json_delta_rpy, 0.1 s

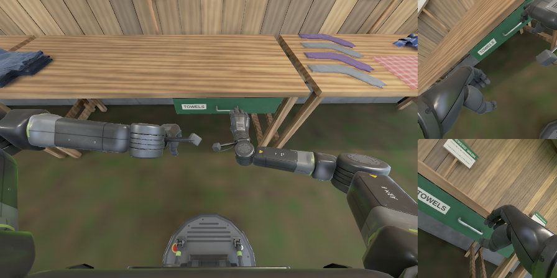R 600 -114 760, 74 0 -67, 67 0 74, 35, tips 15 22 125, 21 71 125, 5 72 126, -13 72 122, -27 74 109. L 419 120 814, 0 0 -100, -100 -1 0, 46, tips 15 -16 125, 21 -77 125, 4 -77 125, -12 -78 122, -28 -80 109. Base. Head 0 47. Camera 145 0 1263, 56 0 -83, 0 -100 0

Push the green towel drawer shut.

{"done": true}
